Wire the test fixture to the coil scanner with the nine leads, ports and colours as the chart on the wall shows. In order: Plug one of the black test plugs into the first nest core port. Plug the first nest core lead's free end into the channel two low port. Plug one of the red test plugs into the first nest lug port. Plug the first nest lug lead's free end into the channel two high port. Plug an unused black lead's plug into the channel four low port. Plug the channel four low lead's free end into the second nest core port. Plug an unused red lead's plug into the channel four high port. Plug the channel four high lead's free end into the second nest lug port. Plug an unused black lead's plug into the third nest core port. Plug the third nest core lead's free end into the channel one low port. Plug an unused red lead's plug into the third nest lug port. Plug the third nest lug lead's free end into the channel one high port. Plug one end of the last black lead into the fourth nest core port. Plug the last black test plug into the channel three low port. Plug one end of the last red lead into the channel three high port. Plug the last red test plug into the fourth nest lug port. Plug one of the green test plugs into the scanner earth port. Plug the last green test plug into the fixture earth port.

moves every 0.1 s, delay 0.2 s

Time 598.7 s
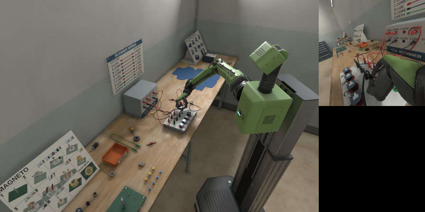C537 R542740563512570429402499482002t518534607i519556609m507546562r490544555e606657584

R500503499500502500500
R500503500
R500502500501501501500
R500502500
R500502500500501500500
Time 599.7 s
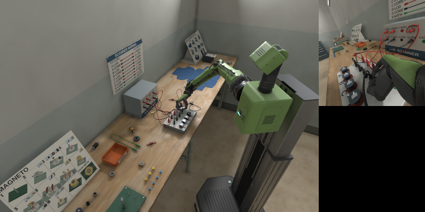C537 R542742563509571430401499486002t518534607i519556609m507546562r490544555e608659584

R500501499
hold
hold
hold
R500503501501501500500
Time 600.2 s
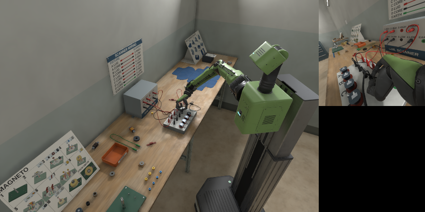C537 R542742563509570430401499486002t518534607i519556609m507546562r490544555e608659584

R501504501501502500500
R501505500501502500500t501511494i502489493
R500505500501502500500t501513493i502487492
R500504500500502500500t501515492i501486491
R500503500500502500500t501517491i498485490
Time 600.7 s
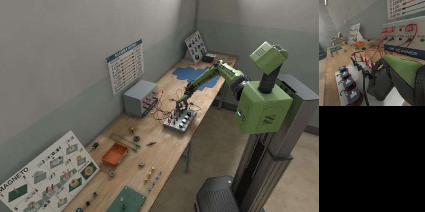C537 R542744564507572430401499489001t518534606i523555609m507546562r490544555e609660584

R501504500t502519489i502483488
R502504500500501500500t502521487i504481487
R502504499
R501504498500502500500
R500504498
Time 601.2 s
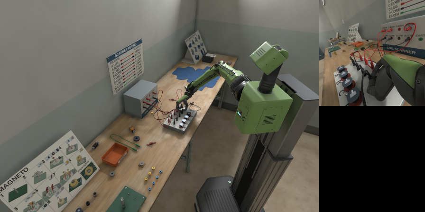C537 R542744564505571430400499491001t518534607i519556608m507546562r490544555e610661584

R499504498500502500500
R499504499
R500503500501501500500
R501504501500501500500
hold
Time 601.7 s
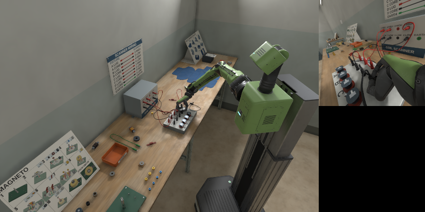C537 R542745564503572430400498494001t518534607i519556608m507546562r490544555e611661584

R502504500
R502504499500501499500
R501505498
R501505498500502500500
hold
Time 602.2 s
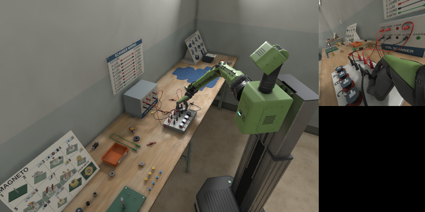C537 R542746564503571430400499495001t518534607i519556608m507546562r490544555e611662584

hold
R501501499500499500500t502520488r500499500
R501498499500497500500t501515492i503487491m500499503r500498503
Rt499504499i500499497m500499506r500499505
Rt499496500i499508499m500498510r500498508
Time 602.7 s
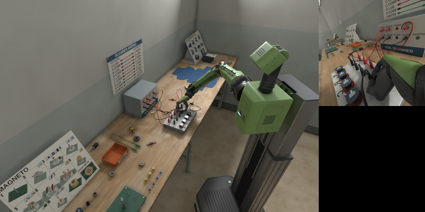C537 R542746564504571430400498493001t518534607i518556609m507545563r490543556e611662584

Rt499494501i499510499m500499506r500500506
Rt500493501i499510500r500499505
Rt500497500i499507501m499500502r500499503
Rm499500503
hold
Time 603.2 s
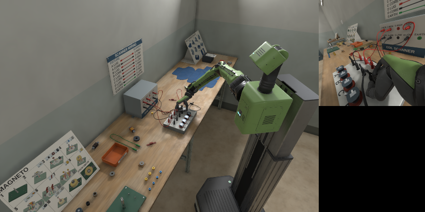C537 R542745564504571430400498493011t518529607i518566607m507543571r490541565e611661584

Ri499500500m500500502
R500496504499500499500t500498500i500501500
R499489514498499499500
R498481525499497500500
R498473534499496501500i500499500
R500470538500496503500i500498500
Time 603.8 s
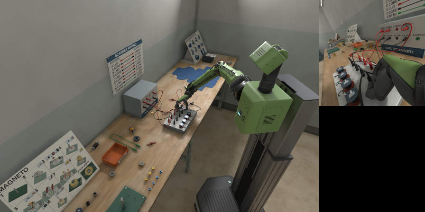C537 R542742568505570429400499492014t518527607i517569608m506543574r490540566e609660584

R504474538504494507500
R507480532508492510500
R507487523509491512500
R505492516509491513500
R504494511509491513500
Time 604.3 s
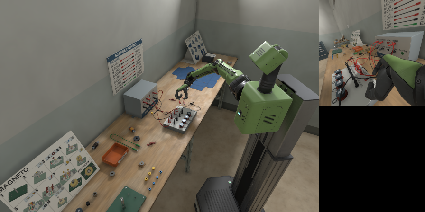C537 R543729587504576435403488480013t518527607i517567608m506543574r490540566e606657584

R504493509509490513500
R503493508508490513500
R502493506507491513500
R502494505507491512500
R502495504506493510500
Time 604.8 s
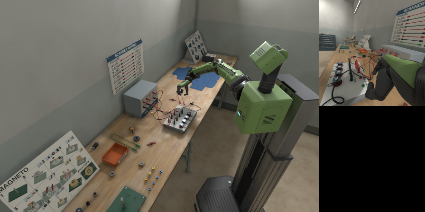C537 R544726594495585448414470460013t518527607i517567608m506543574r490540566e606658584

R502495503504495507500
R501497501503496505500
R500498500
R500499500
hold
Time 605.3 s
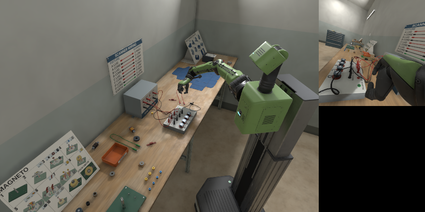C537 R545724596487588454424461448013t518527607i517567608m506543574r490540566e605658584

hold
R501499499
R501494499
R500488499e500489500
R500481500e500483500
R500475500e499479500
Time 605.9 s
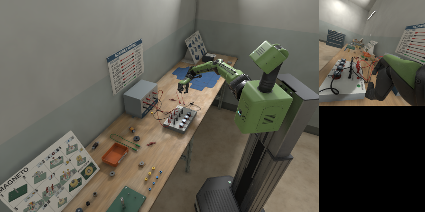C537 R545722596487588454424461448013t518527607i517567608m506543574r490540566e605655584

R500471499e498476500
R501473499e499477500
R501476499e500478500
R501478498e500479500
R500478498e500479500
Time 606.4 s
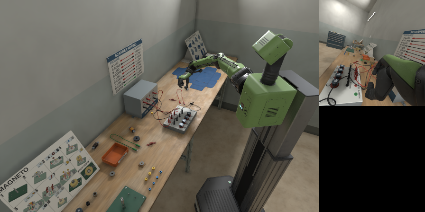C537 R545708596487587453424461448013t518527607i517567608m506543574r490540566e605642584

R500477499e500479500
R501476499e500479500
R501478499e500479500
R500482499e501480500
R501489499e502486500
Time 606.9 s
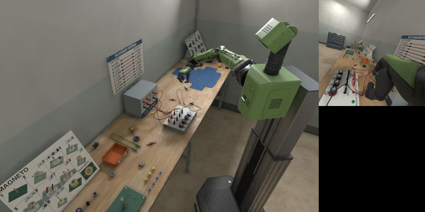C537 R545696596487587453424461448013t518527607i517567608m506543574r490540566e605630584

R501495499
hold
hold
hold
hold
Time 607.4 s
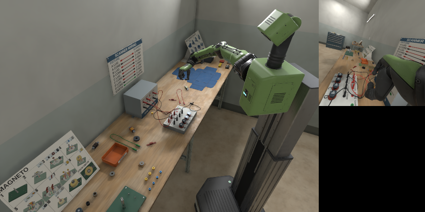C537 R545692596487588454424461448013t518527607i517567608m506543574r490540566e605626584

R503507501503499504500
R506516504507499508500
R510523506510498510500
R512526507512497512500
R513528507513497512500
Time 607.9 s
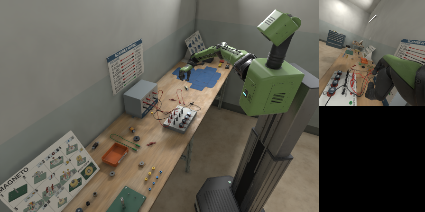C537 R546697597481589460428459444013t518527607i517567608m506543574r490540566e608629584

R514528506514497512500
R514528506515497512500
R515528506515497511500
R516527505516497510500
R516527505516496510500
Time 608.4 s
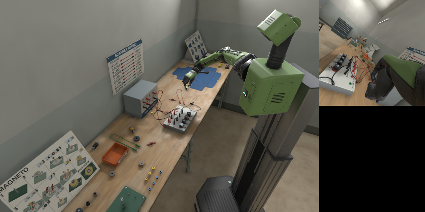C537 R553712602461590481441460430013t518527607i517567608m506543574r490540566e616637582

R517527504516496509500
R517527505517497508500
R516528503517498507500
R516530502517499506500
R513531501516502504500
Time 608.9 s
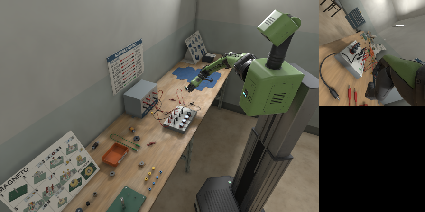C537 R562727606446584505452474416013t518527607i517567608m506543574r490540566e624645580

R508530499513505503500
R504526498510506501500
R502520498507505500500
R500511499
R500504500501501500500
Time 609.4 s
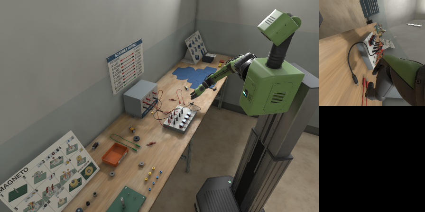C537 R567743606442577528448492415013t518527607i517567608m506543574r490540566e630653575

hold
hold
R499506498501504498500
R497512497502507496500
R497517497504508497500
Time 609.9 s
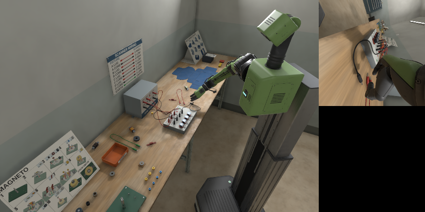C537 R567745606443576531446494416013t518527607i517567608m506543574r490540566e631654574

R498519498505507500500
R500516498505505503500
R500512499504503503500
R500507499502501502500
hold
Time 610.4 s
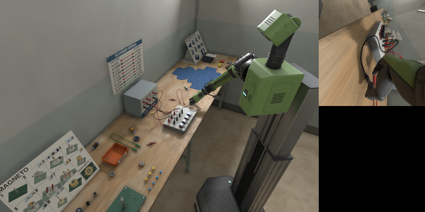C537 R566754606448574543437500423013t518527607i517567608m506543574r490540566e632661569

hold
hold
hold
R499502501501500501500
R499504501501500502500
R500505500501500502500
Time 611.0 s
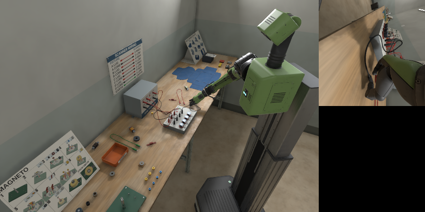C537 R566755606447572544436500423013t518527607i517567608m506543574r490540566e632662568

R500504501502500501500
R500504500502501501500
R500504499501501501500
R500500500500500500500
Rt501500500
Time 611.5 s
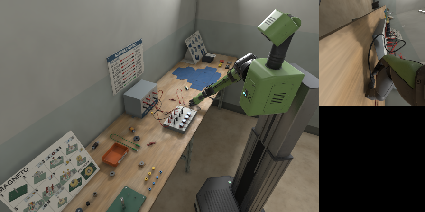C537 R565756606445569546436500423013t517527606i517567607m506543574r490540566e631665567

hold
Rt501500500
hold
hold
Rt501505500i501495500
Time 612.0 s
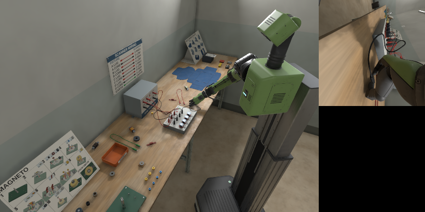C537 R565756606445570546436500423013t517527606i517567608m506543574r490540566e631665567

R501501499499500500500
Rt500504500
R501501500t500502500i500495500
Ri500495500
Rt500501500i500495500
Rt500502500i501495500
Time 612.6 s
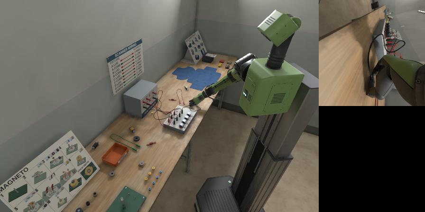C537 R565756606445570545436500423006t517532606i518562608m506543574r490540566e631665567

Rt500503500i501495500
Rt500503500i501495500
Rt500499500i500494500
Rt501505497i501493496m500500499r500500499
Rt502513493i503488492m500500497r500500497
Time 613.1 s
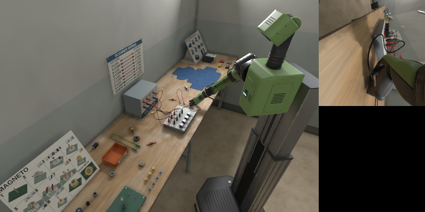C537 R565756606445570545436499423001t517534607i519558609m506543574r490540566e631665567

R501500501t503519489i504484488
R500490502497497500500m500500497r500500497
R499478502493495500500t502519489i503482488m500500497r500500497
R495468501489493499500t502515491i503485491m500500497
R493464499486493499500t501511494i502489494m500500497r500501497
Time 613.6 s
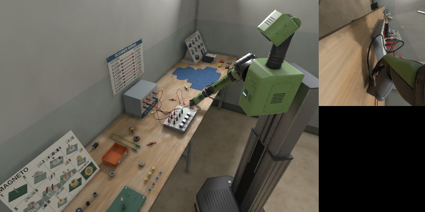C537 R565753606444571542438497421001t518534606i518557608m506543571r490540562e631661570

R491463498484494499500t501510494i502490494m500500497r500501497
R490464498483495499500t501512493i502489493m500500497
R489464498483496498500t502514492i503487492m500500497r500501497
R488464497483497498500t502516491i504485490m500500497
R485462496483497497500t502518489i504484489m500501498
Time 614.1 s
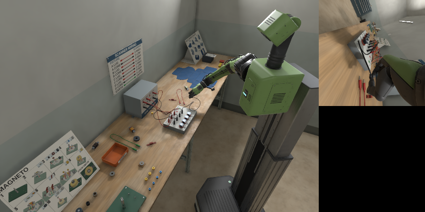C537 R561735605443581514447476419001t518534606i518557608m506543566r490541558e625649578

R483461495483496496500t502520488i504482488m500501498r500501499
R481459494483496495500t501516491i503486491
R479457493484496495500t502516491i503485490m500501499
R476456492485496495500t502515491i503486490
R475456491486496494500t502512493i502488492
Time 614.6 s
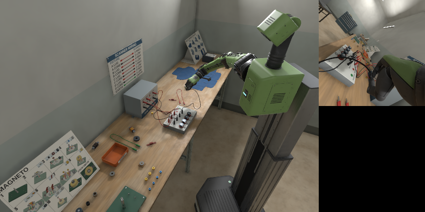C537 R552713601450585483449455427001t517535607i519557609m506544563r490543556e615640582

R472457490488497495500t501509495i501491494
R470459488490497496500
R468462486492498497500
R466464486493499498500i502491495
R465466485495501499500
